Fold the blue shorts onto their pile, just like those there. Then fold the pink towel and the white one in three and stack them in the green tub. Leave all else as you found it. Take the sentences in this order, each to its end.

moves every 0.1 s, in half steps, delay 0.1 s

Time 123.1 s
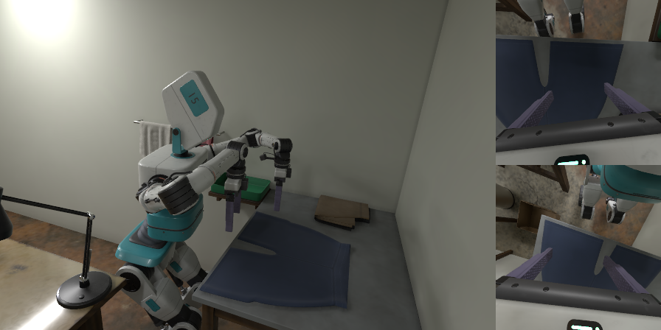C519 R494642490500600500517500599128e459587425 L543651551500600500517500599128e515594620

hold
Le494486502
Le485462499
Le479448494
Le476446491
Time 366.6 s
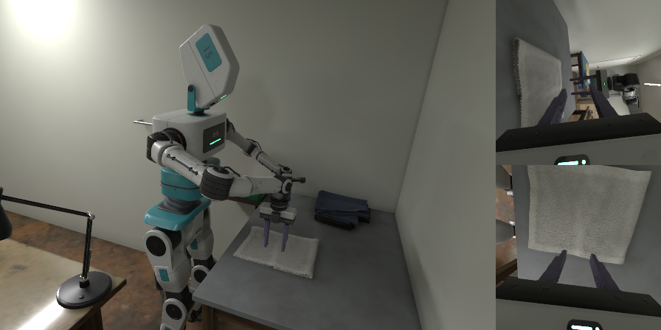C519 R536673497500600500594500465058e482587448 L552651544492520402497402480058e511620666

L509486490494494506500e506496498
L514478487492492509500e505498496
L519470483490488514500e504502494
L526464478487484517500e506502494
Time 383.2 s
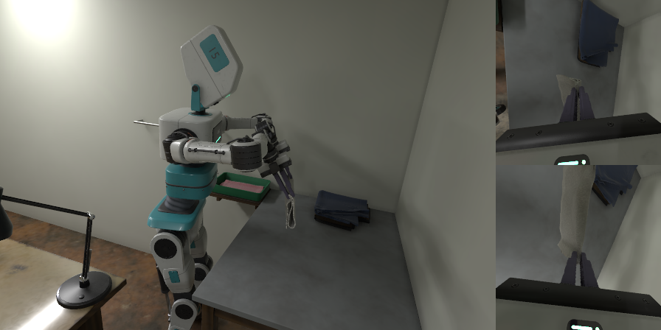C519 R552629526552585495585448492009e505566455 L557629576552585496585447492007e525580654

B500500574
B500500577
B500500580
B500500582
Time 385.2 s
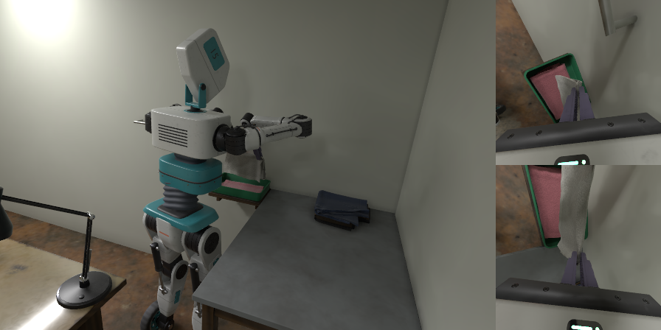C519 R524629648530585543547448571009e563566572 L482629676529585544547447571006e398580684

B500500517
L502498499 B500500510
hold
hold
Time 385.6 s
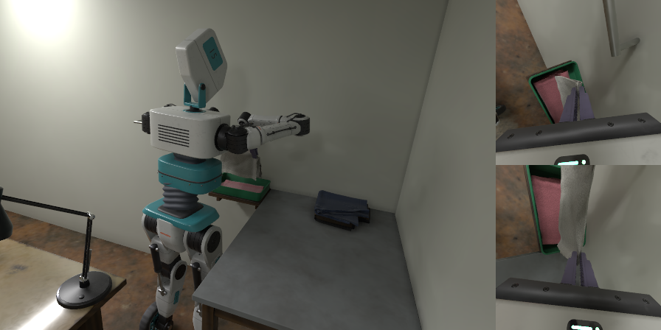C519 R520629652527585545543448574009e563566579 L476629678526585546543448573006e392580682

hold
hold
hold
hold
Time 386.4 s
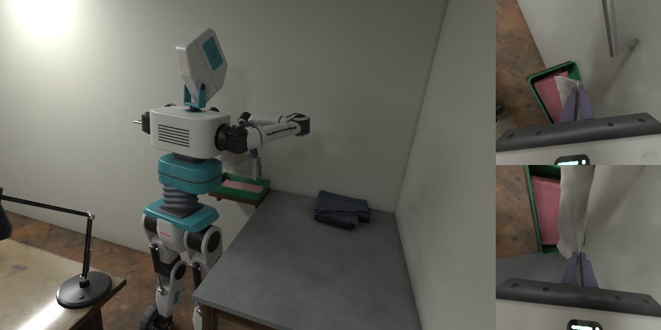C519 R520629653527584547541446573009e563566578 L476629678526584547542446573006e393580682

R517498532513488495500 L507498514513488494500
R515496531511488496500 L507498514513488494500
R515496531511488494500 L506498513511490494500
R515496531513488494500 L506498513511490494500
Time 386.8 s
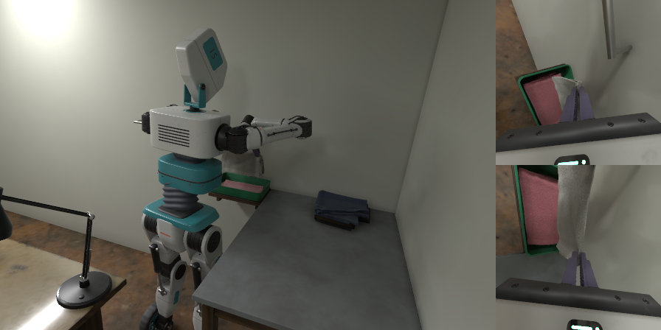C519 R524628660525579556533438572008e565569576 L478628681525579557533438571006e397581682

R514500529513490495500 L507498514513490494500
R514506527515494495500 L508506518513494494500
R511514526515498495500 L510514522514498493500
R508520525515500495500 L508520525514498493500
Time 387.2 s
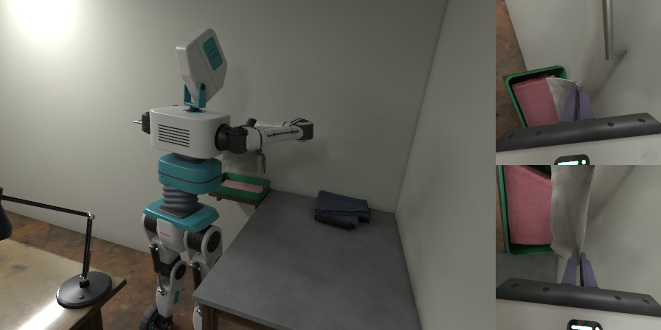C519 R527629667524572565525431567008e566572573 L479629685524572565526431567006e399582681

R508520525515500495500 L510520522515500495500
R508518525514500493500 L510520522515500495500
R508518523514500493500 L510520522513500494500
R506522517511498496500 L506524519511500496500
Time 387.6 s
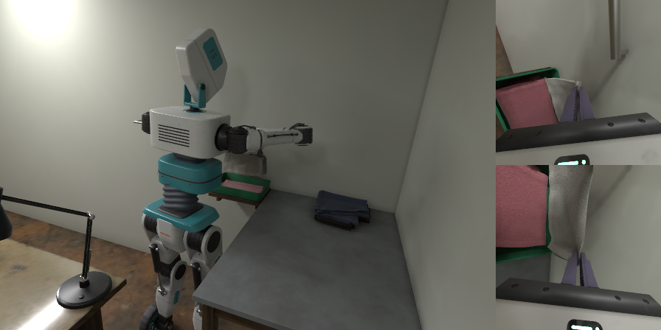C519 R529633672527564572522423560008e566577575 L481633690527563573522423559006e400585681

R506528513509500497500e499518503 L503526514509500497500
R508530510508500497500 L503528509508500497500
R504528511508500497500 L504528511506500498500
R503526509 L504526511
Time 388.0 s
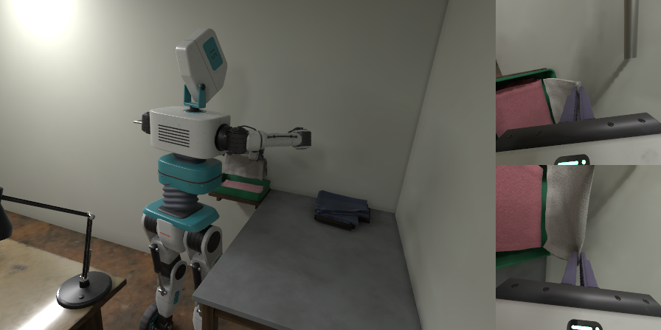C519 R530639676529557577520418554008e566582576 L482639693528557577520418554006e400589680

R503522509 L503522509
R504520511 L503522509
R503518509 L503520509e500502500
R502510506 L504510505
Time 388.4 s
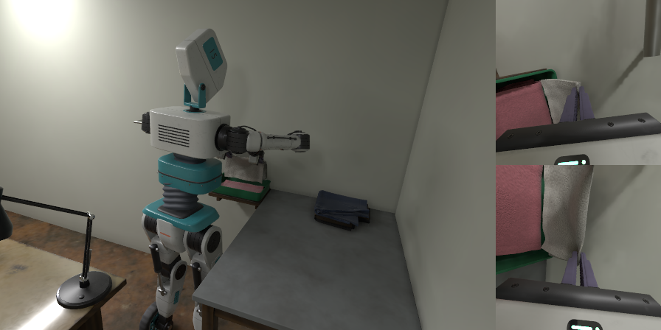C519 R531644678529556578519417552008e565585577 L483644696528556578520417553006e400592680

hold
R500500500
hold
hold
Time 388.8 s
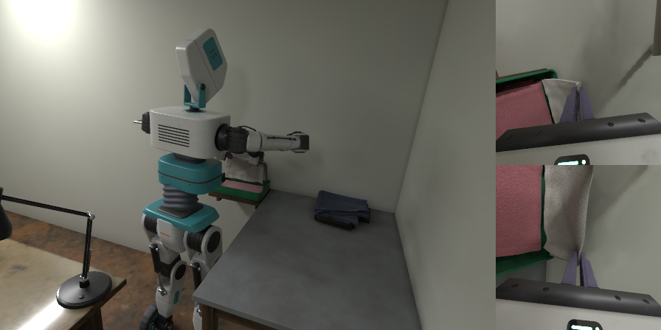C519 R531645679529556578520417552008e565586577 L484645696528556578520417553006e401592680

hold
hold
hold
hold
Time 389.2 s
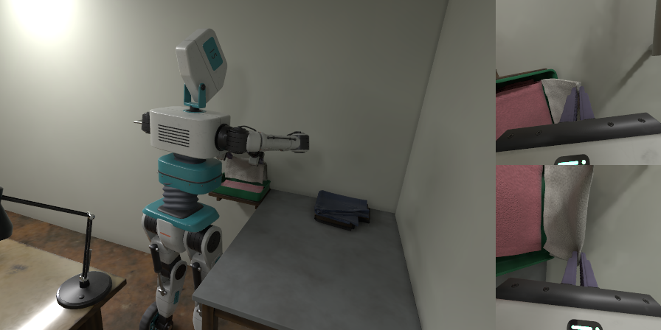C519 R531645679529556578520417552008e565586577 L484645696529556578520417553006e401591680

hold
hold
hold
hold
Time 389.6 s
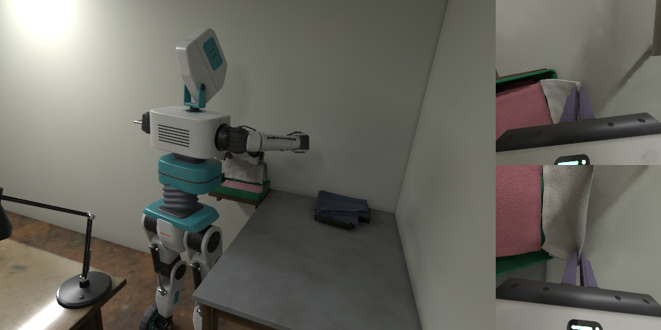C519 R531645679529556578520417552008e565586577 L484645696529556578520417553006e401591680

hold
hold
hold
hold
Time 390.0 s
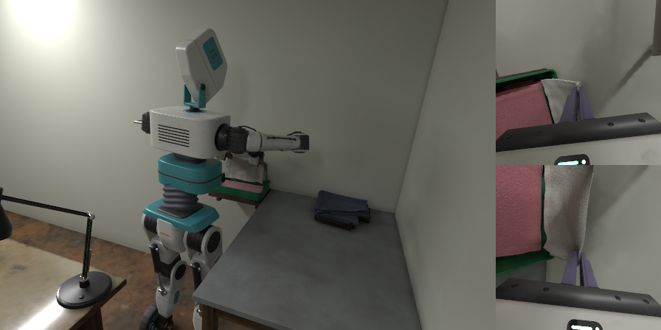C519 R531645679529556578520417552008e565586577 L484645696528556578520417553006e401591680

hold
hold
R501506504 L501506504
R503512508 L503512509
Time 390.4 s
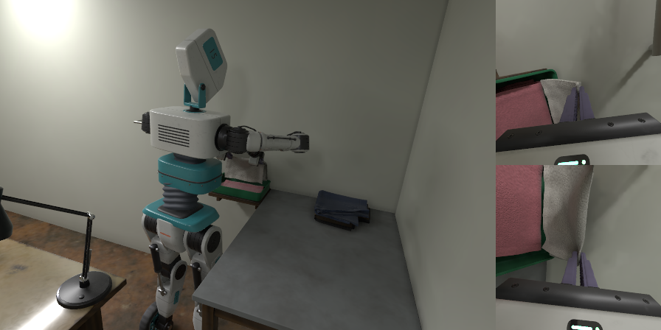C519 R531645679529556578520417552008e565586577 L484645696528556578520417553006e401591680

R503516509 L504516511
R503514509 L503516508
R501514504 L501514502
R499514498498500501500 L501514497
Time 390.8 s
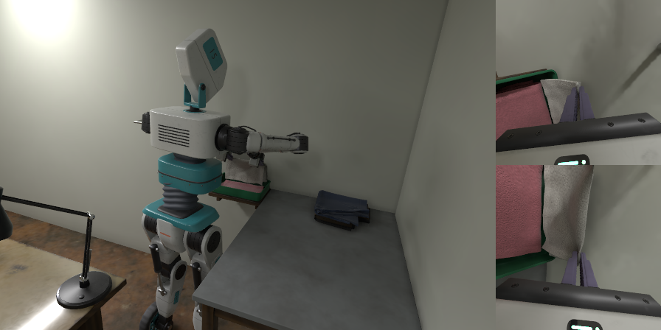C519 R532648681529556578519417552008e564588578 L484648698528556578520417553006e400593680

R499512496e498496505 L501514496498500501500
R498512494498500501500e501492502 L498514494496500501500
R497514491496500501500 L494512489496500501500
R495516485494500502500 L493514486496500501500
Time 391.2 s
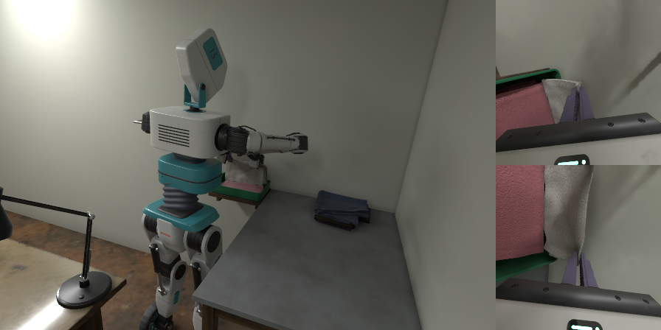C519 R532651680529557577520418554008e563588579 L484652697528558577520418554006e401594679

R494514481495500504500 L492516484494500502500
R494514481495500504500 L494516481494500502500
R494514483494500502500 L494514481494500502500
R494516483494500502500 L494514481492500503500
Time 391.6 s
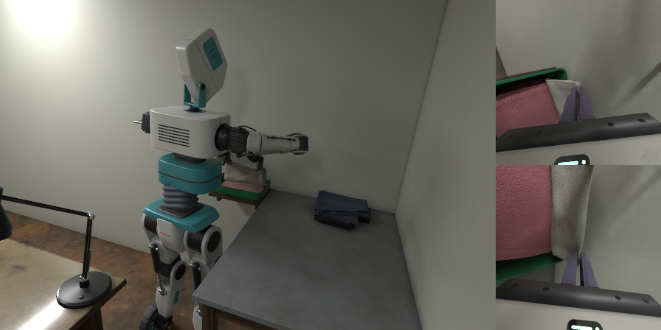C519 R530655676527561575522421557008e564588578 L483655694527561575521420557006e400596679

R491518480492500503500 L492516482492500503500
R491518480491500503500 L492518482491500503500
R491516480491500503500 L491518480491500503500
R493518479491500503500 L493518479491500503500
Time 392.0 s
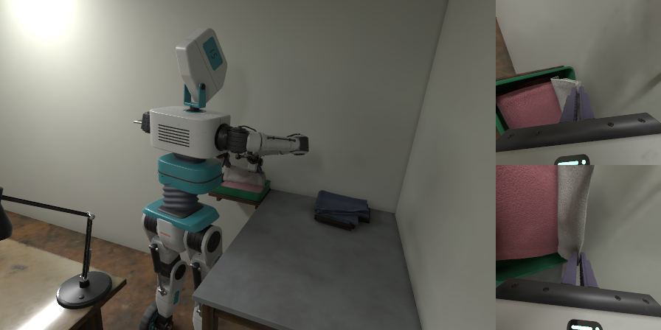C519 R529658672526565571523424561008e564589578 L481658690526566571523424561006e400597679

R493518479489500504500 L493518479491500503500
R493518479489500504500 L493516479489500506500
R491516480491500505500 L491516480489500506500e503496501
R491518480491500505500 L490518478491500503500
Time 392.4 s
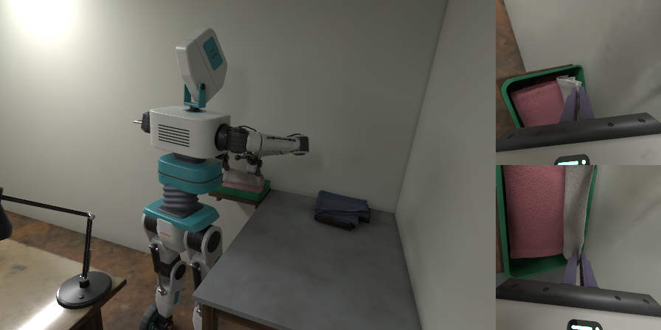C519 R527662668525571566525430567008e564589577 L480662685524571566525430567006e400599678

R493516479491500503500 L493516479491500503500
R494514481491500503500e498492505 L494514481491500503500
R494514483491500503500 L494514483491500503500
R492514482491500503500 L492514482491500503500
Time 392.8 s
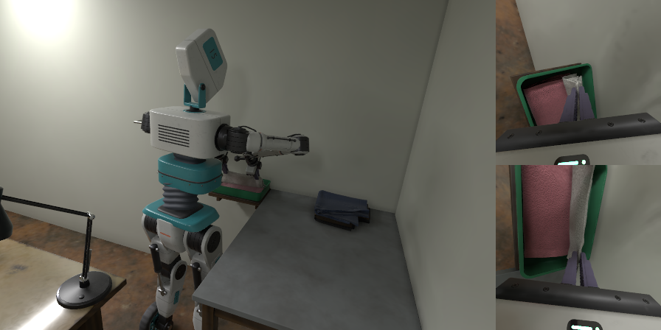C519 R526665663523576561526435571008e565588577 L478665681523576561527435572006e400599678

R492514482491500503500 L492514482491500503500
R492514482491500503500 L494514481491500503500
R494514481491500503500 L494514483493500504500
R494514483491500503500 L494512483493500504500
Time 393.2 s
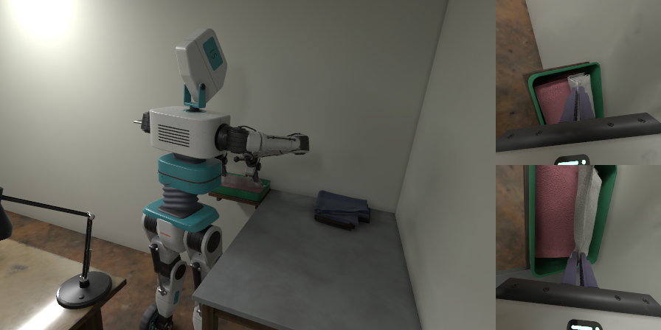C519 R524669659521580556528440575008e564588577 L476669677521581555528441576006e399600678

R496508489 L494508489494500502500
hold
R500500500
hold
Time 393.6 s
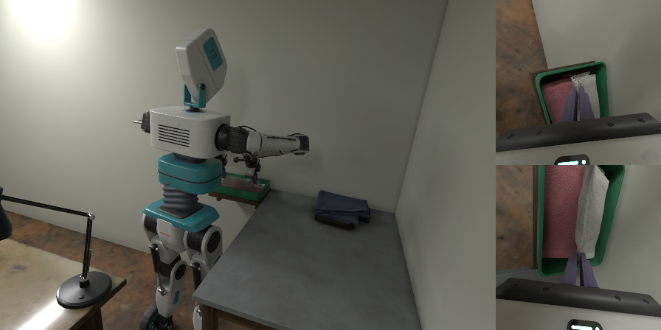C519 R523670657520583553529444578008e564588577 L475670675519583552529444578006e399601678

hold
hold
R497504492495500504500 L498504494496500501500
R495510487491500505500 L495508487491500503500
R495510485491500503500 L494510483489500504500
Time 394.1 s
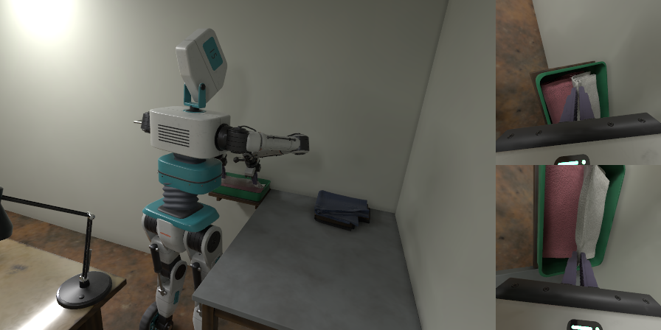C519 R523671656519584551529445578008e565588577 L475671674519584551529445578006e399601678

R493510486489500504500 L494512483491500503500
R493510486489500504500 L495512485491500503500
R493510486489500504500 L495510485489500506500
R494512483489500504500 L493510486489500506500
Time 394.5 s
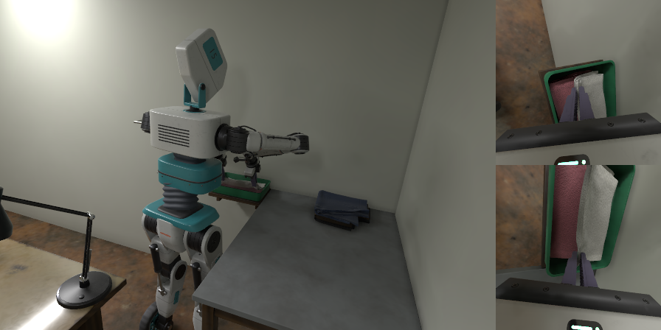C519 R522673653517588545531452582008e564587577 L474673670517588545530452582006e399602678

R495512485487500505500 L495510485487500505500
R495512485487500506500 L495510485487500505500
R495508487487500506500 L494510487487500505500
R497506491 L495508491
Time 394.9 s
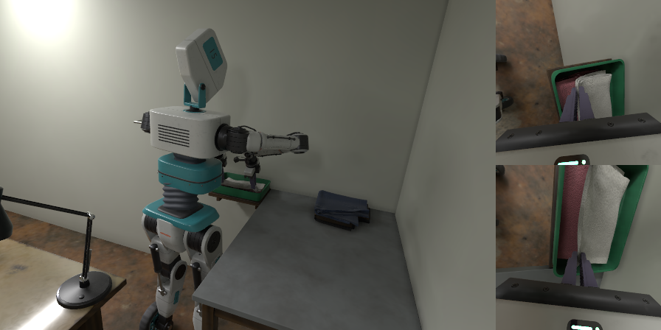C519 R520676650513592537532461586008e564587578 L473675667514592537532461586006e398603678

hold
L499500498
hold
R500500500500500500521 L500500500500500500523
R501498504 L502498506
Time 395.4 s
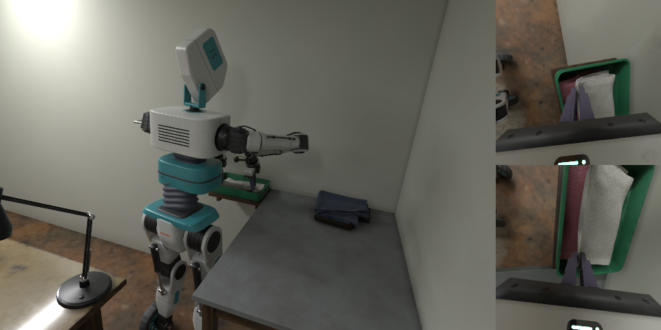C519 R520676649512593534533464587008e564587579 L472676666513593533532464588006e398603678

R503496509 L504496511
R504494511 L504496511
L502498506
hold
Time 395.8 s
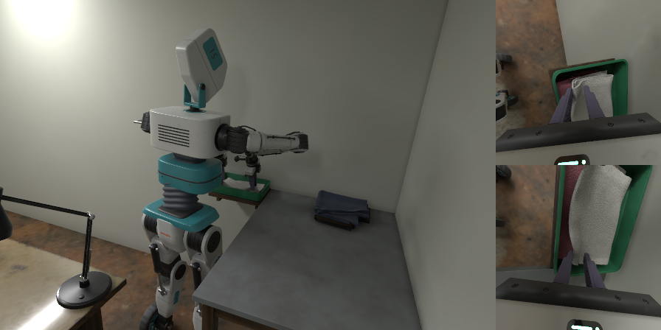C519 R520676650512593534533464587029e564587579 L473676668513593533532464588029e398603678

hold
R499494498 L499492498
R498484494 L498482494
R496470489e504478494 L496470489
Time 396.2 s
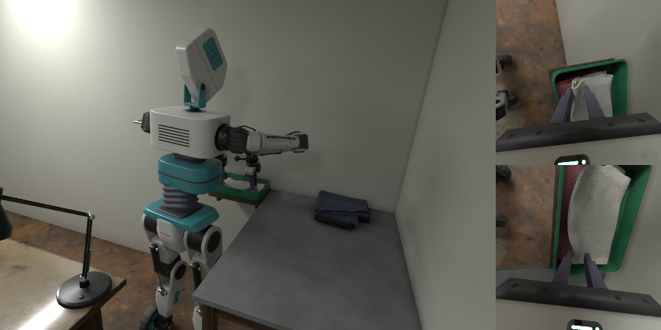C519 R520675650512593534533464587029e564586579 L473675668513593533532464588029e398602678

R495458485 L495460485
R494452483 L492452482
R494452481 L492450482
R494452481 L494450483e510474505
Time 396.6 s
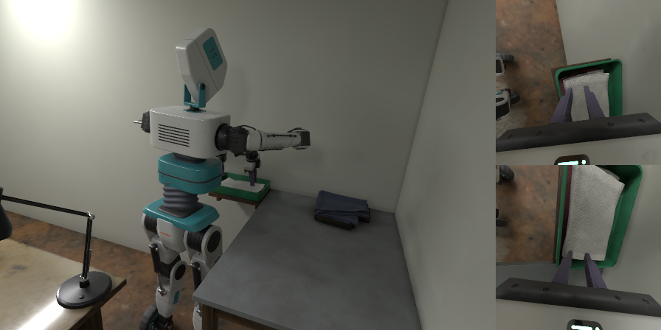C519 R519667647512593534533464587029e565581577 L472667665513593533532464588029e398599679

R494450481 L494452483e510472505
R494450483 L494452483
R492452484 L494452481
R494466487 L494464487
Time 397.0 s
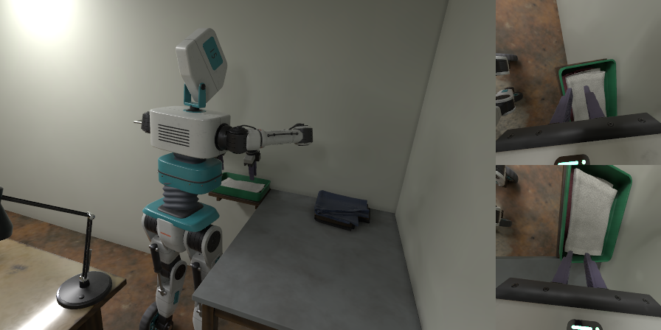C519 R518656643512593534533464587029e567576574 L470656661513593534532464587029e399594680

R498484494 L496484495
L500498500
hold
hold
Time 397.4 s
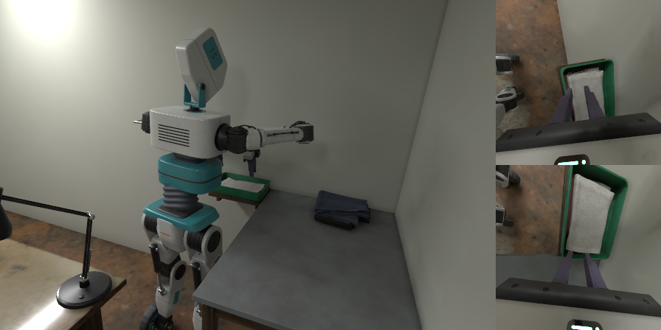C519 R517651641512593534533464587029e567574573 L470651659513593533532464588029e400591680

hold
R500478500500500500517 L500478500500500500517
R500456500500500500534 L500456500500500500534
R500444500 L500446500e506454504
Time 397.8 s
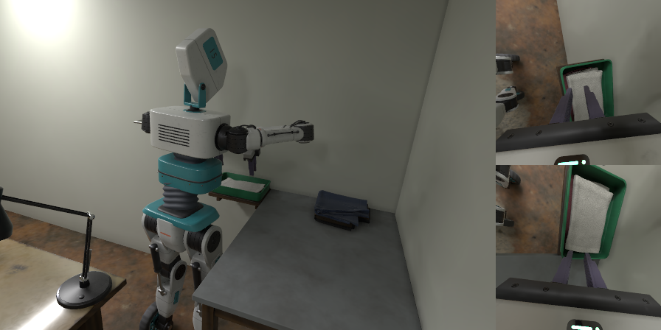C519 R517648642512593534533464587029e567573572 L470648659513593533532464588029e400591680

R499446498500500500540e496466495 L500446500500500500540e506438504
R500448500500500500529 L500446500500500500533e505436502
R500452500 L499450498e500442500
R500470500 L500470500e501462497
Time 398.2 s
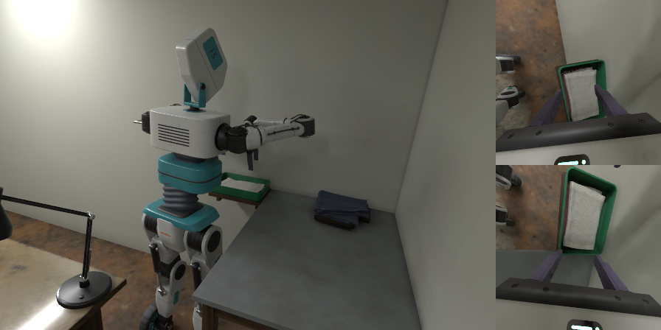C519 R517636641512593534533464587080e567566571 L470636659513593534532464587080e401579681

hold
hold
L500500500
R500500500
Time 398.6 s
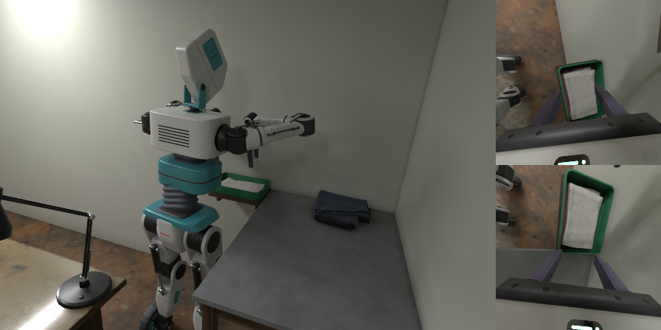C519 R517634641512593534533464587080e566564570 L470634659513593534532464588080e401574681

hold
hold
hold
hold
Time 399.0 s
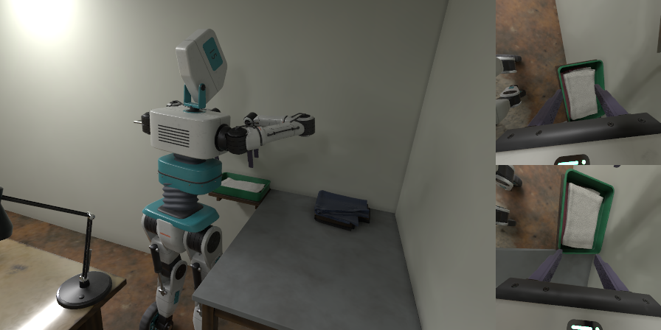C519 R517634641512593534533464587080e566564570 L470634659513593534532464588080e401574681

hold
hold
hold
hold
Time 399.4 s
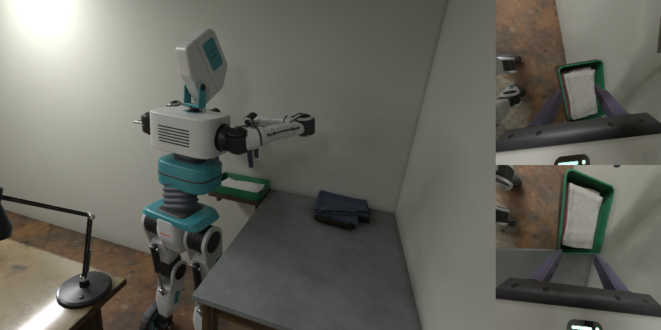C519 R517634641512593534533464587080e566564570 L470634659513593534532464588080e401574681

done
